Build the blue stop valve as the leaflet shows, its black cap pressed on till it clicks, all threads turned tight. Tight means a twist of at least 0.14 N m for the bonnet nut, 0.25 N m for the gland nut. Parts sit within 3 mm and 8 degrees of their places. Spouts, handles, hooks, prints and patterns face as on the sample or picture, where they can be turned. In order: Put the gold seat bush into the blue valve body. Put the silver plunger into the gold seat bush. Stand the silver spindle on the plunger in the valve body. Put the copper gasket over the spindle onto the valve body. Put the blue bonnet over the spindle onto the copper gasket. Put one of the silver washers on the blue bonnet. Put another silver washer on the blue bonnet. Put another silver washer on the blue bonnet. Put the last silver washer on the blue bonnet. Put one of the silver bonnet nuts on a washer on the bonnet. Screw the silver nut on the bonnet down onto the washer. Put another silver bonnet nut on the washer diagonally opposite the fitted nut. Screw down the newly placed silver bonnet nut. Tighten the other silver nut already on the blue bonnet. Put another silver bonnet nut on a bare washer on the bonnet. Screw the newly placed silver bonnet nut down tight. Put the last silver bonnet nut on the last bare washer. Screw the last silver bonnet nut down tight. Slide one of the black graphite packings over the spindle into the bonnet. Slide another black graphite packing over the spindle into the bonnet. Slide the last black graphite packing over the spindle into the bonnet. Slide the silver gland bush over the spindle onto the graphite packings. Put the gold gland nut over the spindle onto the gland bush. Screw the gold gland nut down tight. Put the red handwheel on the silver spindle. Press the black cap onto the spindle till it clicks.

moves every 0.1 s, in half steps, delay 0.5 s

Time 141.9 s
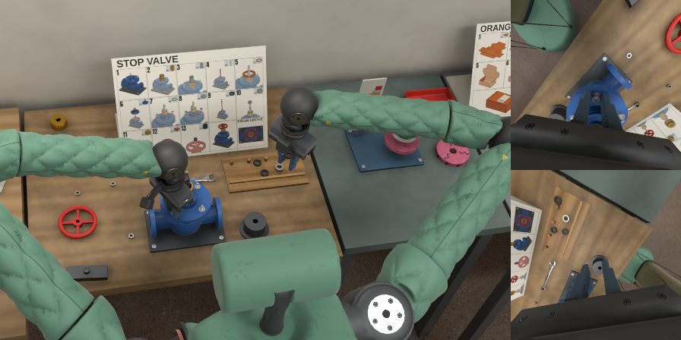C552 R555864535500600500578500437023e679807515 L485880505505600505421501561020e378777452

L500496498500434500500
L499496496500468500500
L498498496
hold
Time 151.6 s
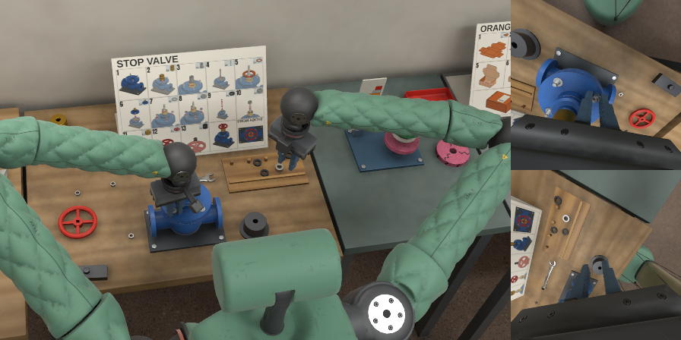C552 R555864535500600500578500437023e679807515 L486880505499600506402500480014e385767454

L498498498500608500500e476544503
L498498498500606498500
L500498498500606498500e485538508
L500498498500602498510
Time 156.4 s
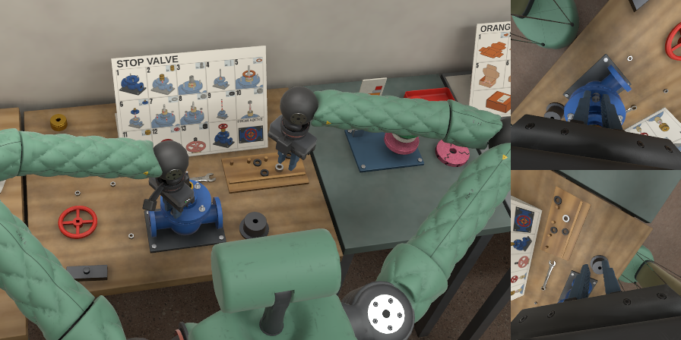C552 R555864535500600500578500437023e679807515 L486880505503600506411500546020e378776452

L500496498502444500500
L500500498502488500500
L498498498500542500500
L496498499500580500500e478534501
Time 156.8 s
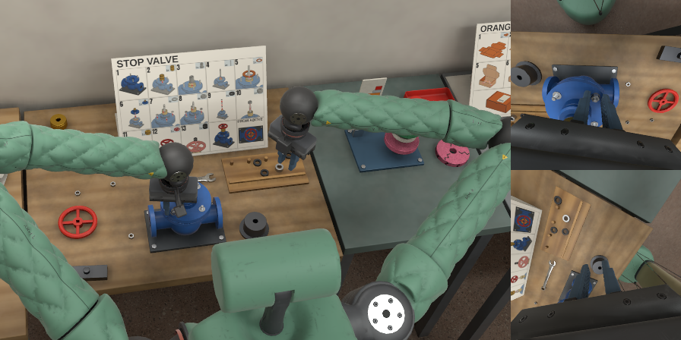C552 R555864535500600500578500437023e679807515 L486880505499600506402500480020e384768454

L496498499500604500500
L496498499500608500496e472542500
L498498498500606500500
L498498498502590500500
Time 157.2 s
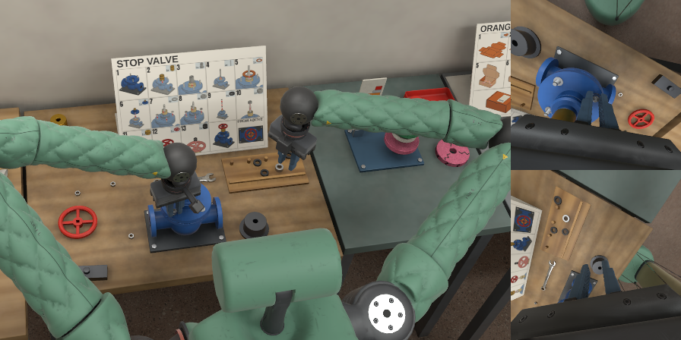C552 R555864535500600500578500437023e679807515 L486879505498600506405500468013e385767454

L498498498502554500500
L500498498502522500500
Le503502506
hold
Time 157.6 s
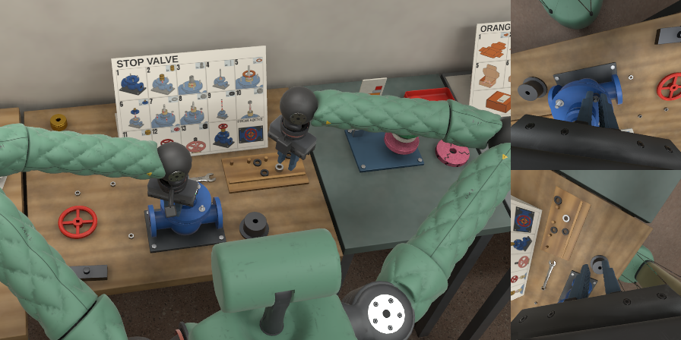C552 R555864535500600500578500437023e679807515 L485879505503600505411500546012e379774453

L500498498500500500500
hold
L500498498500500500510
L500498498500500500508
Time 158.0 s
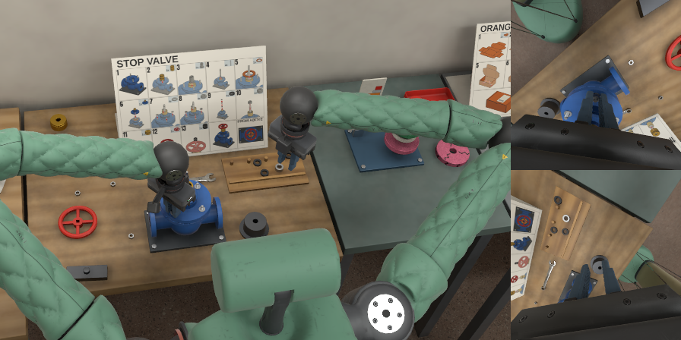C552 R555864535500600500578500437023e679807515 L485879505504600506420500560012e378777452

hold
hold
hold
hold
hold
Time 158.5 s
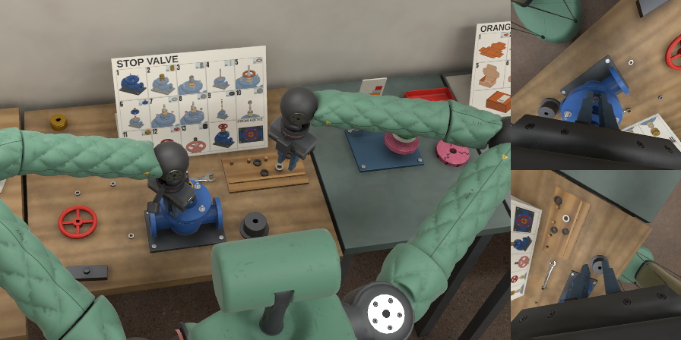C552 R555864535500600500578500437023e679807515 L485880505504600505420500560022e378776452

hold
R486500500500500500503 L498484496
R470504500 L498468496
R448512503 L491454493
R430516505502500498500 L482450486e488486471
R410522508 L468448474498500500500
R396526509e396494566 L457448463
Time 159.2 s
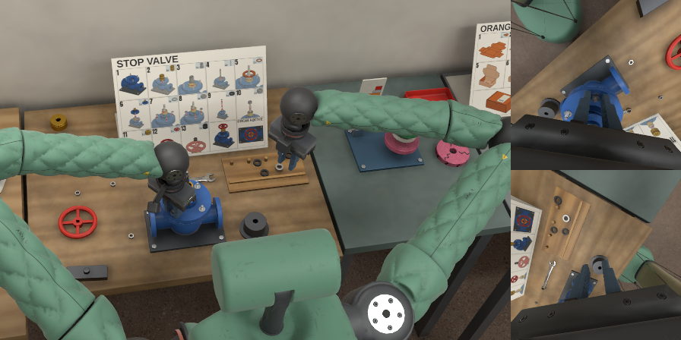C552 R554864536500600500578500437026e678807516 L485879505504600505420500560020e378776452

R382532511502500500500e380498568 L442446453498500502500
R374532510504500499500e367498565 L430442442498500502500
R372534510504500499500e365506560 L421440438496500502500
R371532513e362508552 L419440432
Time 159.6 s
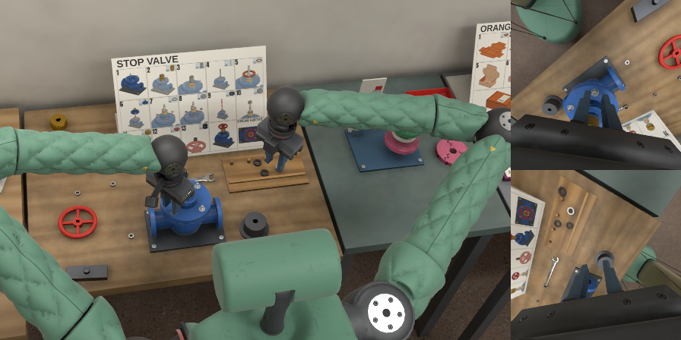C552 R543867537501600500578499437026e665805525 L483871504504600505420500560020e375772444

R369536513502500500500 L414440430496500502500
R371534513504500499500 L416442430496500502500e451538385
R371534515 L421444438496500502500e460538394
R371536515502500500500 L430448440496500502500e468540405
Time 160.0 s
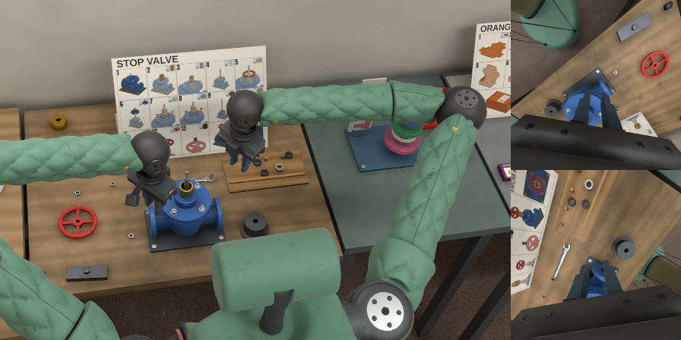C552 R516875540502600502577499437026e640804538 L469858492503600504420500560020e364773424

R373536514502500500500 L441458449496500502500
R377534514 L452464460
R383534515502500500500 L466472470498500502500
R389536514 L477478479
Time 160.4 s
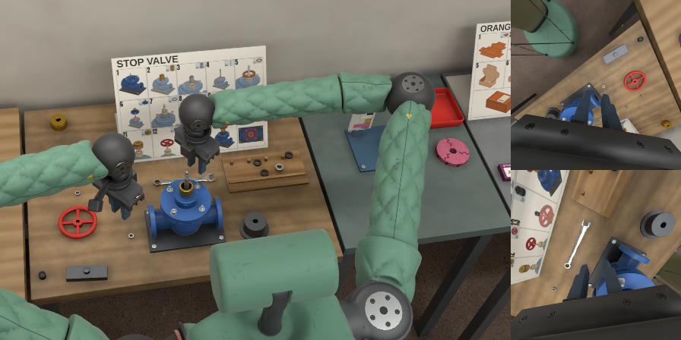C552 R491882542503600503578499437026e611806546 L453848480502600502420501560020e353780398

R405534512504500501500 L491488489498500502500
R423534510504500501500
R444532507
R464532505
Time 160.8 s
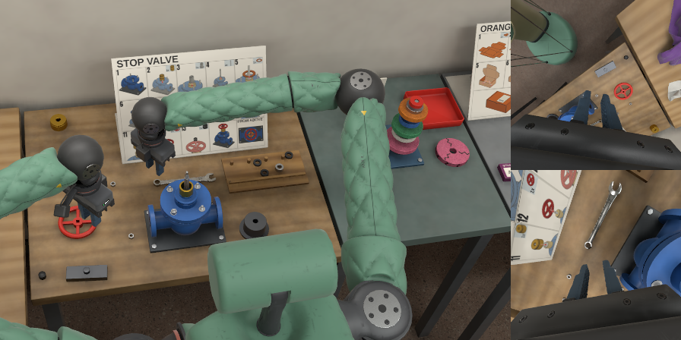C552 R462890545504600503577499437026e584811548 L440839470501600501420501560020e349788383

R482528502
R494524501
hold
R502500500
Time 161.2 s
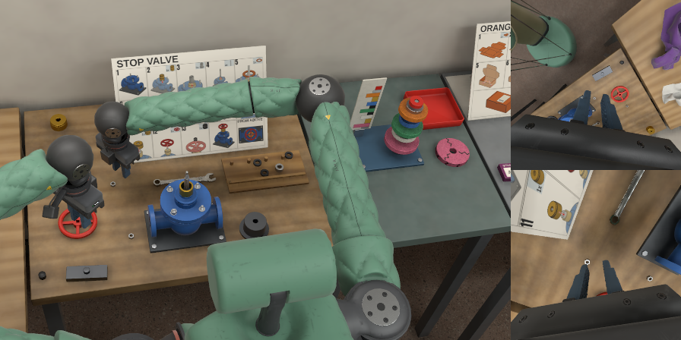C552 R445897547505600505578499437026e566817546 L438838468501600500420501561020e348789381

hold
hold
hold
hold
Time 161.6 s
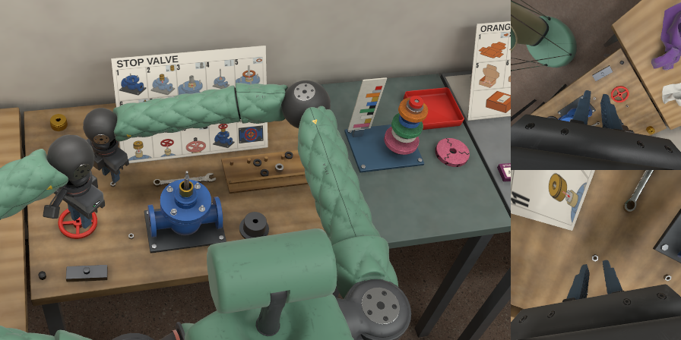C552 R442904548504600505578500437026e563820546 L438838468500600500420501560020e348789381

R506496499 L506496499
R508496499
hold
hold
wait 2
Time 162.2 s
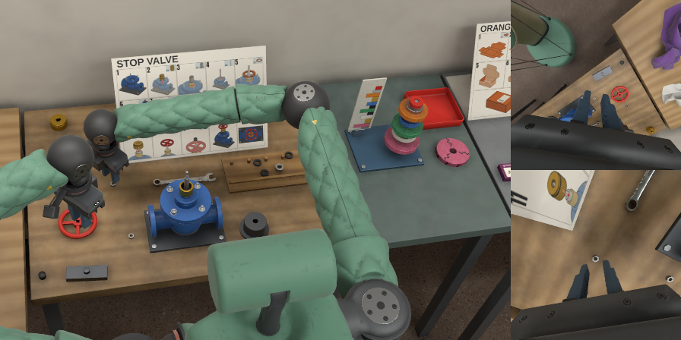C552 R442904548504600505578500437026e563820546 L439838468501600500420501560020e349789382

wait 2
R502500500500488500500
R502504500500472500500
R502510500500454500500
R502514500500438500500
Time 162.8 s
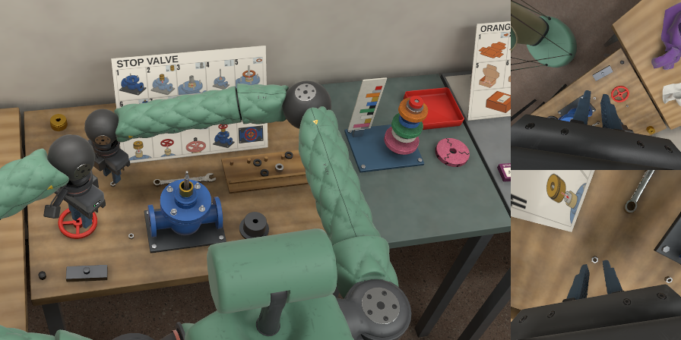C552 R442904548504600505578500437026e564820546 L439838468501600500420501560020e349789382

R502518500500428500500e496520501
R502518500500428500500e498518500
R502516500500438500500
R502516500500452500500
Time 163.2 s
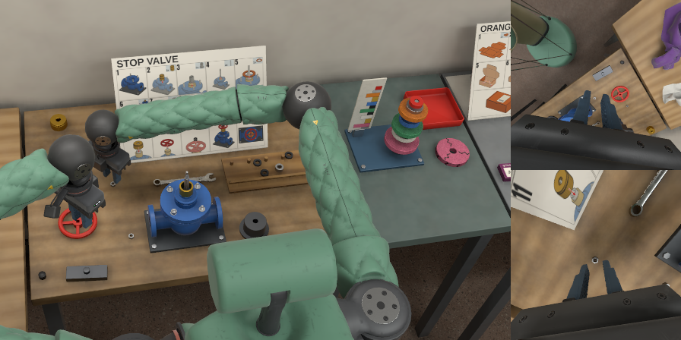C552 R442905548503600506588500452026e564821546 L439838468500600500420501560020e349789382

R502518498502472502500
R502520498502490502500
R502512498500498500500
hold
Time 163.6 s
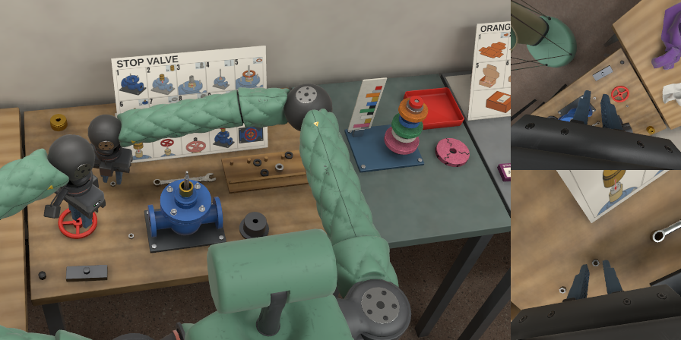C552 R442909548501600507600500498026e565824546 L439838468501600500420501560020e349789382

hold
hold
R502498500500500500474
hold
